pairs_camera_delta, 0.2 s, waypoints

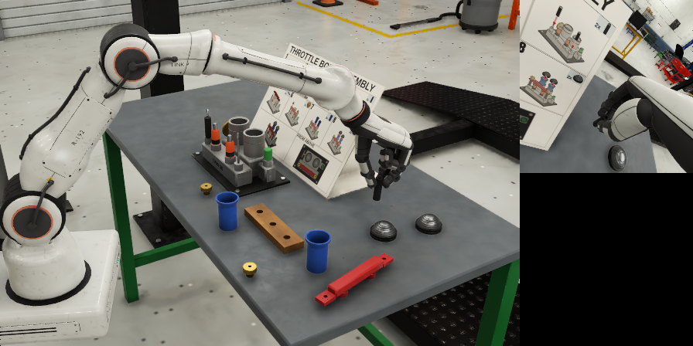R 277 13 1413, 3 88 48, 94 -20 29, 8, tips 21 51 176, 34 80 178, 9 82 178, -14 58 83, -30 58 75. Base. Camera 764, 0 -88 -48

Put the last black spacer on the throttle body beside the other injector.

position x=-15 y=-41 z=-18 grip=-8 thumb thumb_x=+1 thumb_y=+7 thumb_z=-2 index index_x=-1 index_y=-4 index_z=-1 middle middle_x=+0 middle_y=-3 middle_z=-2 ring ring_x=-1 ring_y=+1 ring_z=-3 little little_x=+0 little_y=+0 little_z=-1 | base forward=+0 left=+0 turn_left=+0.0
